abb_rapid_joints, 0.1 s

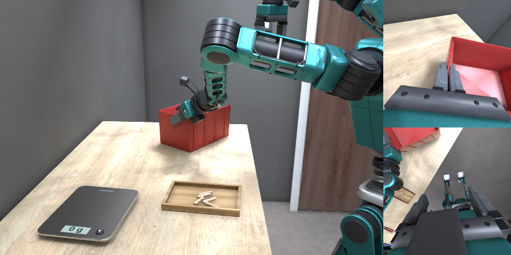R joints 127 -2 -95 67 -53 98 -109, 403 75 354, 0 0 -100, 0 -100 0, 94. L joints -65 132 36 105 -156 44 110, 596 312 106, 81 12 -57, 15 -99 1, 7. Torso joints 238. Camera -342 1033 482, 72 -61 -32, -65 -76 0
T_ROB_R: MoveAbsJ [127.2,-2.5,-95.0,67.1,-53.1,98.3,-109.2], vmax, fine, tool0;
T_ROB_R: g_MoveTo 94.0;
T_ROB_L: MoveAbsJ [-65.1,132.1,36.2,105.1,-156.1,43.7,109.8], vmax, fine, tool0;
T_ROB_L: g_MoveTo 7.1;
Set_torso [237.9];

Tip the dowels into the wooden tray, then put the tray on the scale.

T_ROB_R: MoveAbsJ [127.2,-2.5,-95.1,67.3,-53.1,98.2,-109.2], vmax, fine, tool0;
T_ROB_L: MoveAbsJ [-65.3,132.3,36.0,104.9,-156.0,43.5,109.3], vmax, fine, tool0;
T_ROB_L: g_MoveTo 0.0;
Set_torso [238.9];
